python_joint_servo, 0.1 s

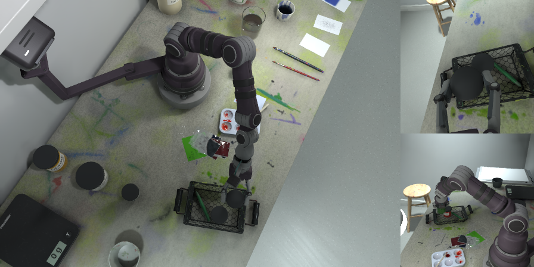R joints -41 52 -34 93 4 10 -133, 400 29 102, 62 -27 -73, -40 -92 0, 46. Camera 444 -87 913, -28 9 -95, 28 96 1
arm.servo_j([-0.712, 0.905, -0.601, 1.626, 0.077, 0.171, -2.324])
arm.gripper.move(0.046)

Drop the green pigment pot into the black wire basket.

arm.servo_j([-0.708, 0.931, -0.592, 1.620, 0.080, 0.153, -2.311])
arm.gripper.move(0.037)
